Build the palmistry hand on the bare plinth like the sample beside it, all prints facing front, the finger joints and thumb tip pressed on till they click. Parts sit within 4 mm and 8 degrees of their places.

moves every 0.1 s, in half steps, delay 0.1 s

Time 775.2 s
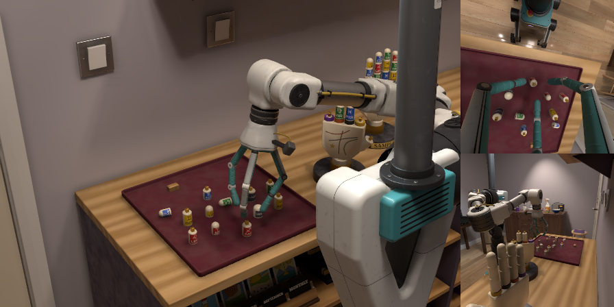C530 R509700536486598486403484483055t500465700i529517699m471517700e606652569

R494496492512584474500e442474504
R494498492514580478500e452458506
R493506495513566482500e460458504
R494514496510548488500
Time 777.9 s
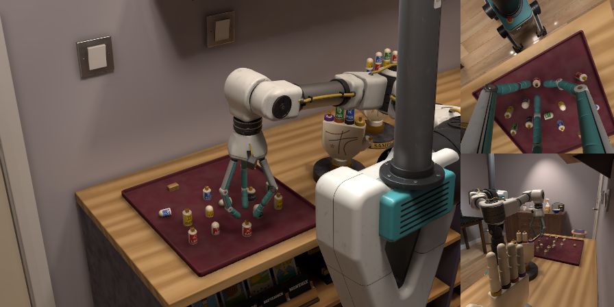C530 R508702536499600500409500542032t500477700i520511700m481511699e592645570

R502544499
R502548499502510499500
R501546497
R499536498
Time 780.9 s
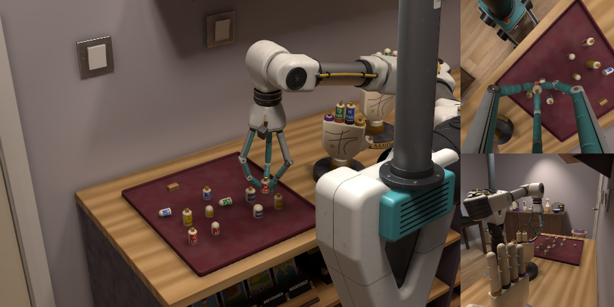C530 R521691552500600500424500565015t500485698i512508699m489507699e609637571

R573428593501534497500
R571428594501534497500
R570428592502532499500e567466482
R571426594502532499500e562456481
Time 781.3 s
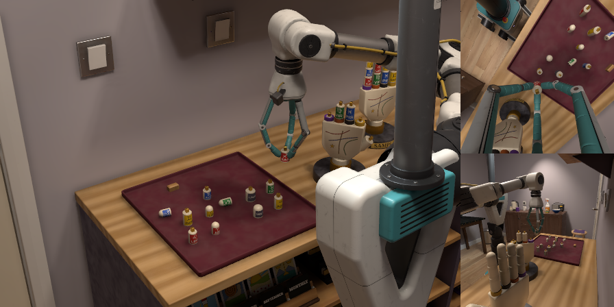C530 R533680568501600499437501578015t500485698i512508699m489507699e621630569

R573428593502532499500e557462481
R574430595502532499500e548460481
R575436597502534499500e542464481
R576440599502534499500i485489493e534468483
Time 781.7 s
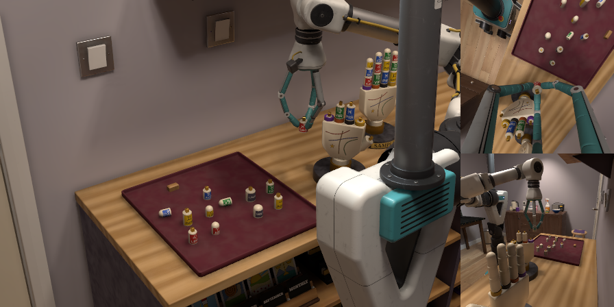C530 R545669583500600500452500588015t500485698i512508699m489507699e630624566

R577446596502532499500e529476486
R571456590502530499500e525476488
R558480572502524499500e522484489
R538500550502516499500
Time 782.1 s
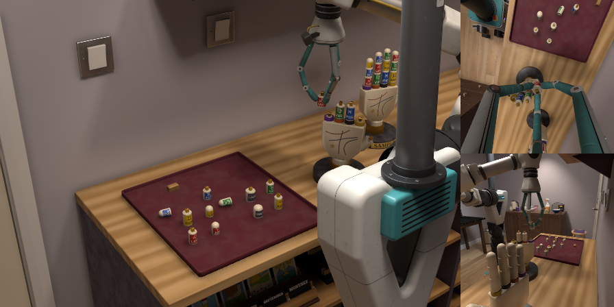C530 R557661599501600500469501595015t500485698i513507699m489507699e635619563

R521508525
R509506509
hold
hold
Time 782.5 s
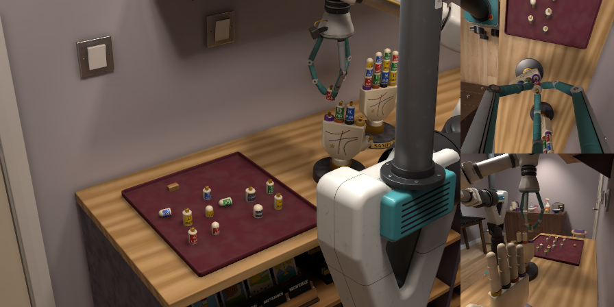C530 R562661605501600500476500597015t500485698i513507699m489507699e637618562

R498498496500500500500
hold
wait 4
R498512487503494501500
R497526481504490500500
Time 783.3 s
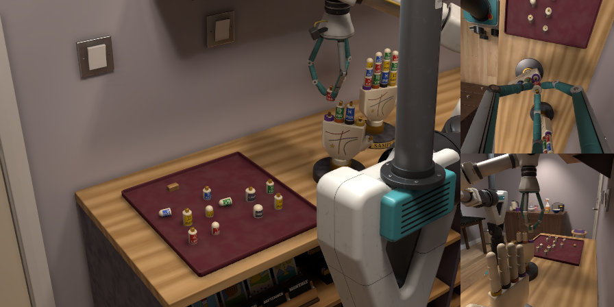C530 R562661606501600500476500597015t500485698i513507699m489507699e637618562

R497536481
R498536487503494501500
R498530492
R498524496
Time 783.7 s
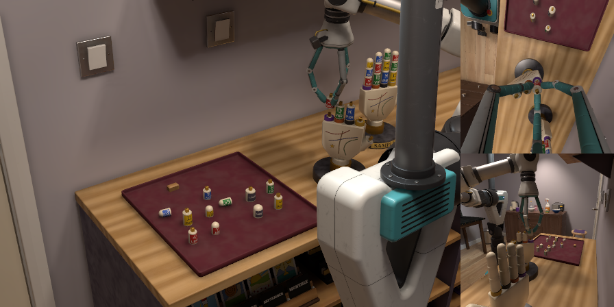C530 R562666604501600502472499596015t500485698i513507699m489507699e639620561

R501522497
R501524497
R500528496
R498532496t500513496i482489493m519489492
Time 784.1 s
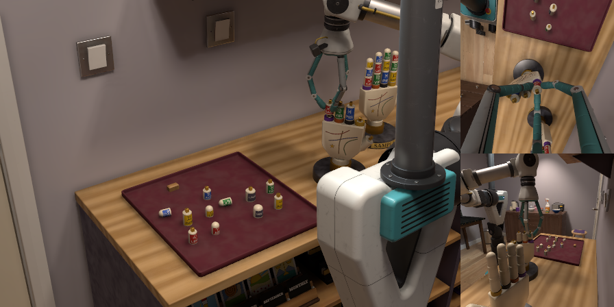C530 R562670604500600502471498596015t500485698i513507699m489507699e640621561

R500528496t500514496i480487492m521487491
Rt500516494i477486490m523486489
R503514496t500516495m522486490
R501508497t500517494i477487490
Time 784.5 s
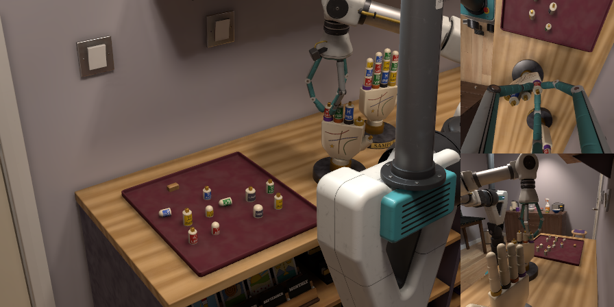C530 R561672604500600503471497596015t500486698i513507698m490507698e641622561

R501502497
R501498497
R503496496
hold
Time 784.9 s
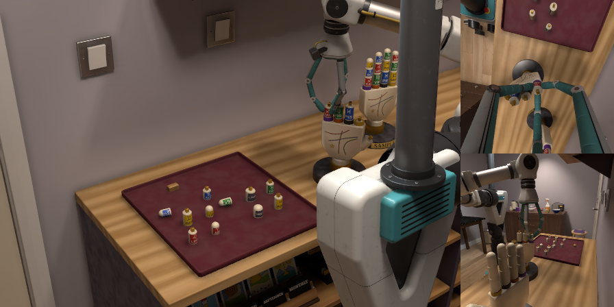C530 R561672604500600502471498596015t500486698i513508698m490507698e641622561

hold
hold
hold
hold
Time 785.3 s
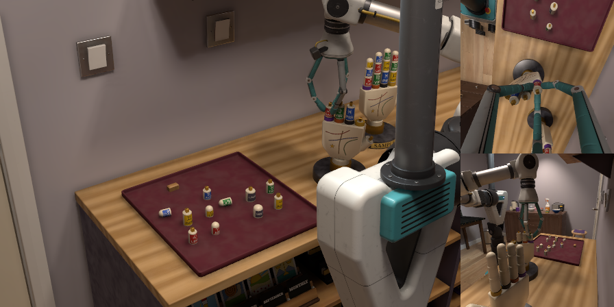C530 R562672604500600502471498596015t500486698i513508698m489507698e641622561

hold
Rt500508498i488493496m512493496
Rt500499500i500500501m500500501
Ri501500500m499500500
Rt500499500i501501500m499501500
Rt500499499i501501499m499501499
Rt500498500i502501500m498501500
Rt500498500
Rm498501500
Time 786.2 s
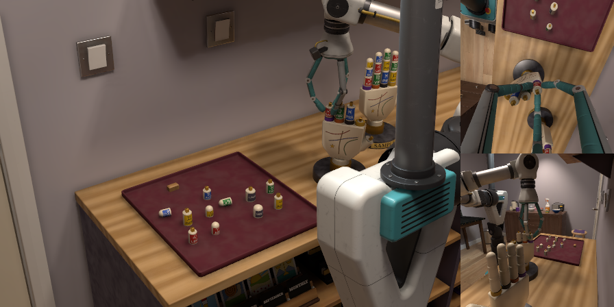C530 R562672603500600502471498596022t500483698i516509699m486509699e641622561

R498484496t500498501i502501500m497502500
R497462495t500498501m497501500
R487450491500494500500t500498501m497501500
R472452480500484500500e477476507
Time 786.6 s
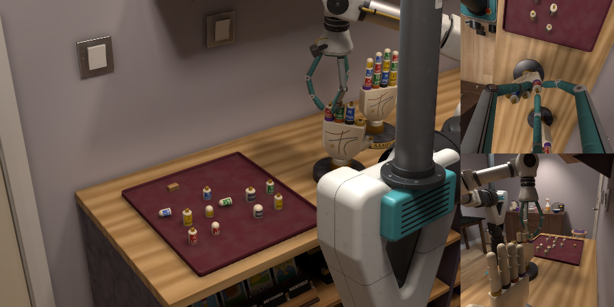C530 R562669603500600502471498596027t500480699i518510699m483510699e640622561

R455472467500472500500t500499501m499500501
R438498455500462500500t500499500
R426520445499456498500
R419532444499452498500i501500501
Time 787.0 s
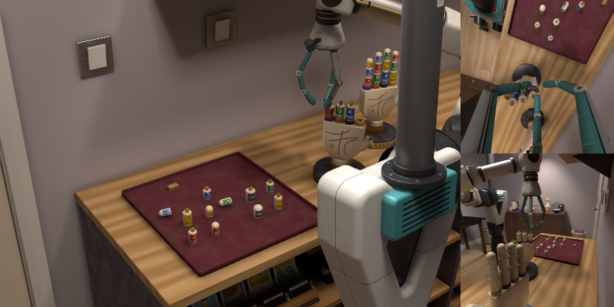C530 R554665599500600502457498590029t500479700i518510699m481510700e636619563

R418534442499450498500
R417534441500450500500
R417534441500450500500e448506517
R417536441500452500500e445506516
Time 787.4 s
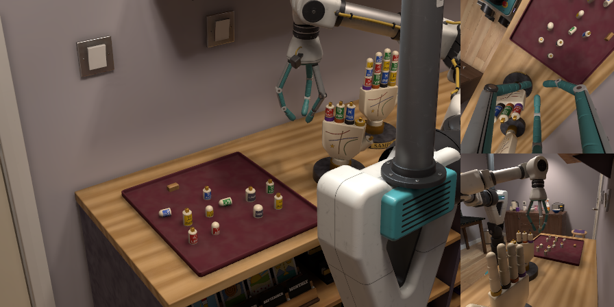C530 R541671590501600502434499575030t500479699i519510700m482510700e628620566

R417536441498450501500e443506515
R417534441498450501500
R417532441498450501500
R417532441500450500500
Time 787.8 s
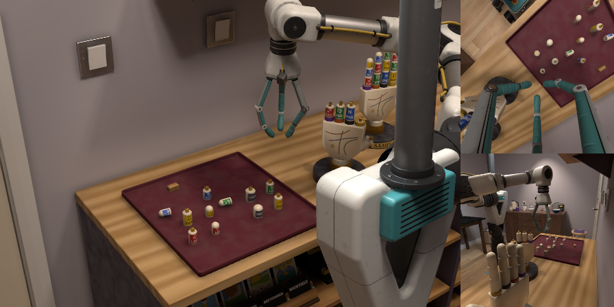C530 R528677581500600501416500554030t500479699i519510700m482510700e618620569

R415532442500452500500
R414532440500452500500
R416532439500452500500e427510505
R416530439500450500500
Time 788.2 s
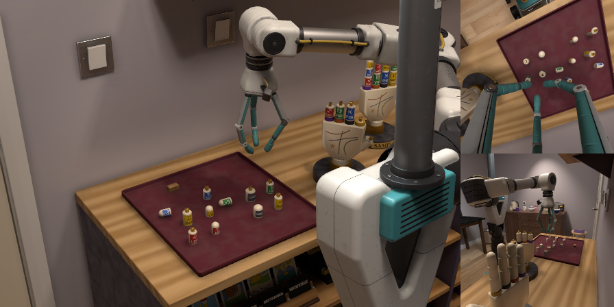C530 R514683573501600501405500530030t500479699i519510700m482510700e606622571

R417528441498450501500
R417528441498450501500
R415530442498450501500
R414528440500450500500
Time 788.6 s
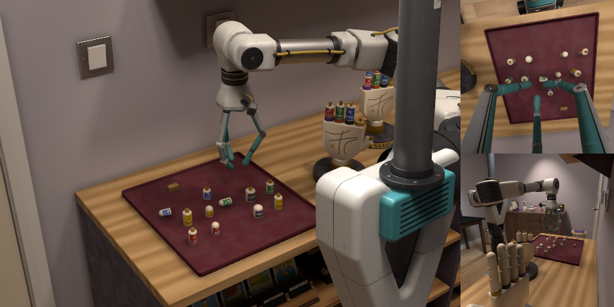C530 R501688564501600500400501502030t500479699i519510700m482510700e593624571

R414528440500450500500
R416528439500450500500e416514484
R416528439501452502500e417514481
R415526442501452502500e420514477
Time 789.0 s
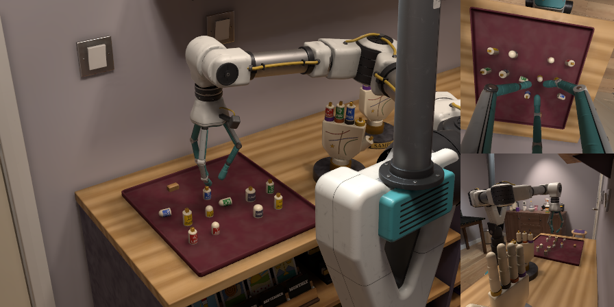C530 R487693555501600500403501475030t500479699i519510700m482510700e578627569

R427532447499458503500e427520478
R445538460498468501500
R467538474500480500500
hold
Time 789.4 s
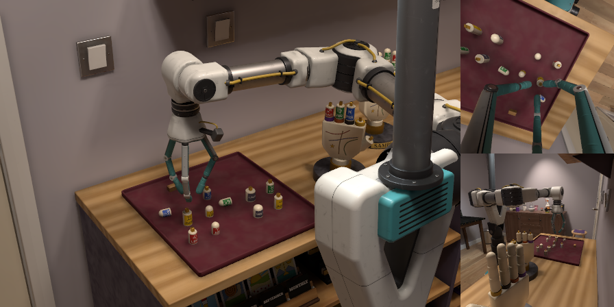C530 R476698547501600500411500454030t500479699i519510700m482510700e566629566

R495510494501496502500
hold
hold
hold
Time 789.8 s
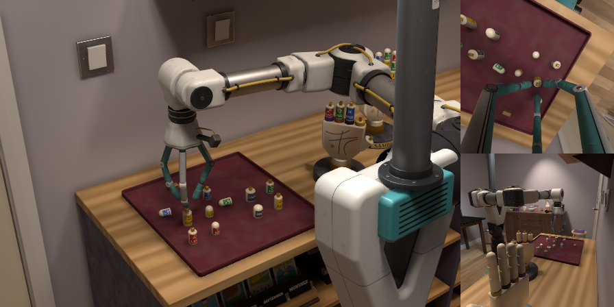C530 R474701546500600500412500452030t500479699i519510700m482510700e564631565

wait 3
R499514498t500498501i501501500m499501500
R499530498
R499544498t500499500
R498548496
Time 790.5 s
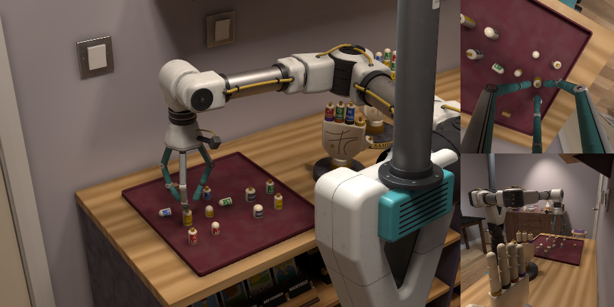C530 R474703546500600500412500452032t500477700i519511700m481511700e565632565

R498542496
R498534496
R499520498
R501510497
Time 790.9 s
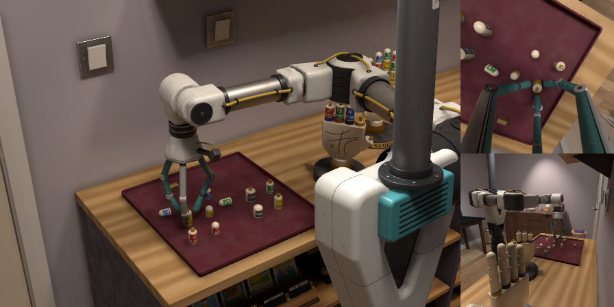C530 R474710546500600500412500452032t500478699i520511700m481511700e564636565

hold
hold
hold
Rt500503500i497498500m503498500
Rt500508500i495497500m505497500
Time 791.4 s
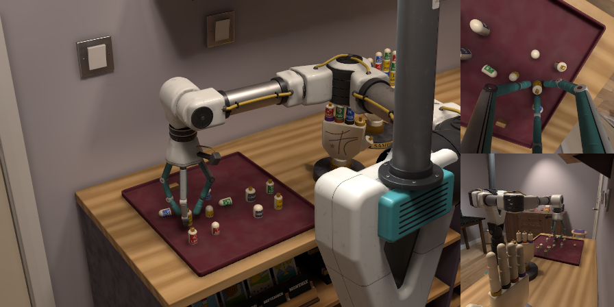C530 R474711546500600500412500452032t500478699i520511700m481511700e564637565

Rt500505500i495497500m505497500
Rt500505500i495497500m505497500
Ri497498499m503498499
Rt500509497i489494495m511494495
